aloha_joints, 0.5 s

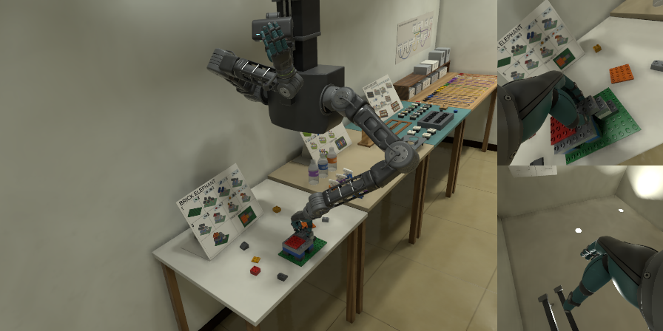R joints 127 -7 -97 93 -25 -96 -31, 396 159 1701, 11 -41 91, 63 73 25, 96, tips 15 -12 123, 21 106 124, 4 106 125, -13 107 122. L joints 37 64 -89 114 83 -33 -55, 274 177 848, -5 1 -100, 2 100 1, 26, tips 16 -25 124, 24 -66 125, 6 -66 125, -10 -43 56. Torso joints 501. Base. Camera 1350 999 1862, -62 -64 -44, -68 73 -11
[0.649, 1.120, -1.551, 1.982, 1.443, -0.576, -0.965, 0.27, 0.016, -0.025, 0.124, 0.024, -0.066, 0.125, 0.006, -0.066, 0.125, -0.010, -0.043, 0.056, 2.208, -0.124, -1.697, 1.632, -0.437, -1.678, -0.546, 1.00, 0.015, -0.012, 0.123, 0.021, 0.106, 0.124, 0.004, 0.106, 0.125, -0.013, 0.107, 0.122, 0.501, 0.000, 0.000, 0.000]

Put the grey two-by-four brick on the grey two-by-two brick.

[0.648, 1.112, -1.551, 1.973, 1.442, -0.576, -0.965, 0.11, 0.017, -0.045, 0.119, 0.023, -0.057, 0.123, 0.005, -0.057, 0.121, -0.010, -0.043, 0.056, 2.208, -0.124, -1.697, 1.632, -0.437, -1.679, -0.546, 1.00, 0.015, -0.012, 0.123, 0.021, 0.106, 0.124, 0.004, 0.106, 0.125, -0.013, 0.107, 0.122, 0.501, 0.000, 0.000, 0.000]
